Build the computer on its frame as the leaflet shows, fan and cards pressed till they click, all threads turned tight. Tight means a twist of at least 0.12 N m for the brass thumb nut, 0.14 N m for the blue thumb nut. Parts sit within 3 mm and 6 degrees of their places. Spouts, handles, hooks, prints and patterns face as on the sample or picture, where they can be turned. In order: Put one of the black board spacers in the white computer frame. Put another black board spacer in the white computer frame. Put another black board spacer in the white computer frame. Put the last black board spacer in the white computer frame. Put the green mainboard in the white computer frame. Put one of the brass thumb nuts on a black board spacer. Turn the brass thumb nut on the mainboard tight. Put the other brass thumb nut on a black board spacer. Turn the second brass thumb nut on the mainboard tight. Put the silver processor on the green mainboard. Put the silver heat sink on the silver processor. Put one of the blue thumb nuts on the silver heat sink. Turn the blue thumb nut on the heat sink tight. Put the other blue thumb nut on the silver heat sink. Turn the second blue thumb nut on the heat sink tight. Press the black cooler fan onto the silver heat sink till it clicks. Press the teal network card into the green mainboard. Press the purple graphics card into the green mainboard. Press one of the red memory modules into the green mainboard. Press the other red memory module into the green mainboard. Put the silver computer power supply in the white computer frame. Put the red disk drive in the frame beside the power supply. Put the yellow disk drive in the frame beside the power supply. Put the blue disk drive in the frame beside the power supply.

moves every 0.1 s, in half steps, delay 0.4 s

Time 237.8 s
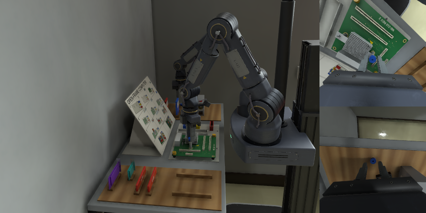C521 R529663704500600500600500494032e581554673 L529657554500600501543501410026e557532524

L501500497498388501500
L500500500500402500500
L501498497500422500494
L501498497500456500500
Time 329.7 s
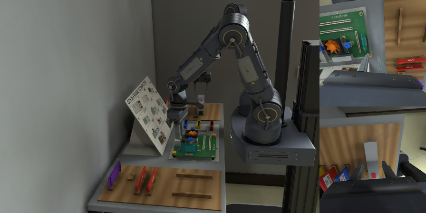C521 R558645678500600500599500484056e597528644 L512643532500600500456500410024e559533496

L402496447501560502500e447552475
L404496446499558503500e447554482
L401496445499560503500
L404496448501558502500
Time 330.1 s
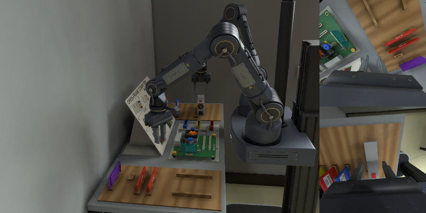C521 R558645678500600500599500484056e597528644 L492642521501600501424501435024e550540492

L404496448501558502500
L410500452499554503500
L425508460499546503500
L446518472501532502500
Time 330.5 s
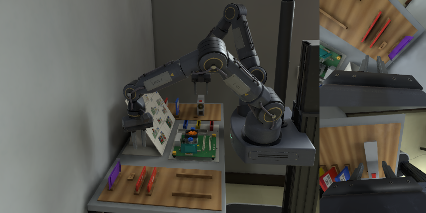C521 R558645677500600500599500484056e597528644 L471641510500600500404501472024e540551488

L468528481500520500500
L484536489498512501500
L494536496
L499532498
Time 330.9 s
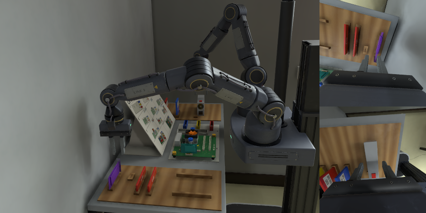C521 R558645677500600500599500484056e597528644 L453642500500600500400500510024e529566488

L502522499
L502510499
L503502501
hold
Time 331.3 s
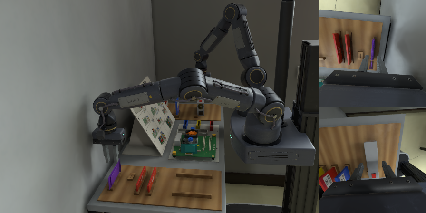C521 R558645677500600500599500484056e597528644 L448649498501600500402501520024e524574489

hold
hold
hold
hold
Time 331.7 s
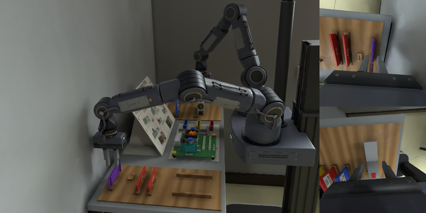C521 R558645677500600500599500484056e597528644 L448652497500600500402500520024e524575489

hold
L503498501
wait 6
L502508499
L502520499
L503534501
L503542501503500501500
L503538501
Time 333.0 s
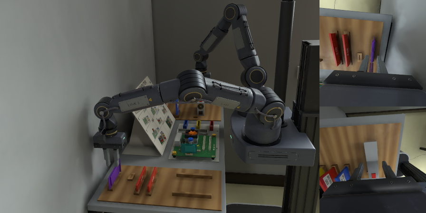C521 R558645677500600500599500484056e597528644 L448652498500600500402500520024e524575489

L502530499
L502518499
L502510499
L502502499
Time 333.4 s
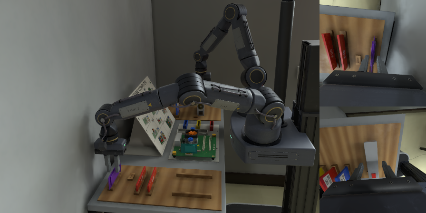C521 R558645677500600500599500484056e597528644 L448660498500600501402500520024e523577489

hold
L502498499500500500476
L502498499
hold
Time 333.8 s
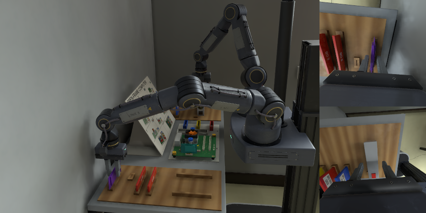C521 R558645677500600500599500484056e597528644 L448664498500600501402500520024e522580488

hold
hold
hold
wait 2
L502488499
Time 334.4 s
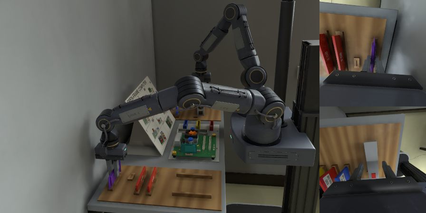C521 R558645677500600500599500484056e597528644 L448664498500600501402500520010e522580488

L504474501
L507456502500498500500
L511448507500494500500
L522442514500488500500
L537446521500480500500
L556450534500470500500
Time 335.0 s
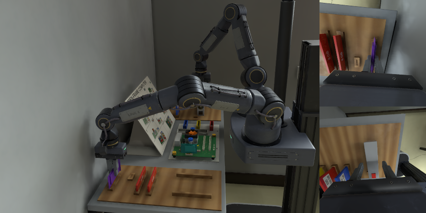C521 R558645677500600500599500484056e597528644 L448662498500600501402500520009e523579488

L572458545500460500500
L585464552499452498500
L591470556499448498500
L591476556500448500500e551438508
